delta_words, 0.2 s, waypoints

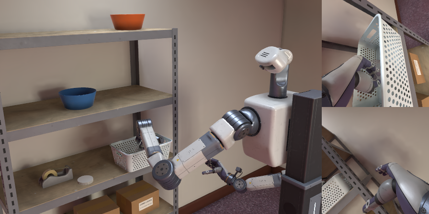R 227 807 1634, -99 -11 9, 12 -34 93, 96, tips 15 -12 123, 21 106 124, 4 106 125, -13 107 122, -28 104 102. L -125 691 1578, -43 89 14, -32 0 -95, 6, tips 15 -34 124, 23 -56 125, 6 -54 126, -10 -40 66, -21 -39 60. Base. Camera 1562, 0 27 96, 100 2 0

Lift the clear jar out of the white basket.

Ri500500500r500500500 L close 2t500501500i500505500m500500499r500500501l500500501
